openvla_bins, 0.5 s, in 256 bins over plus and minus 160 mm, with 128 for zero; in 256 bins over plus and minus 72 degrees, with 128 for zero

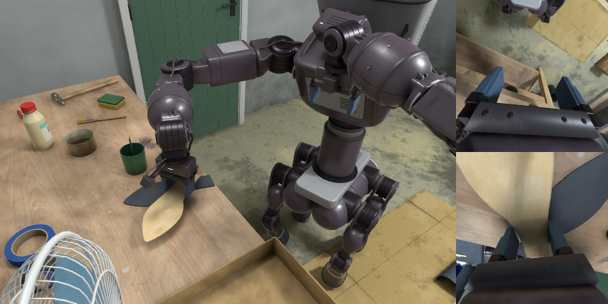R -135 96 868, 0 79 61, -92 -25 32, 55. L 278 -132 837, 9 73 68, 77 39 -51, 94. Camera 1520, 0 -79 -61

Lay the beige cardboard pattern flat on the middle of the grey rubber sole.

137 115 149 128 179 167 141 128 128 128 128 128 128 255
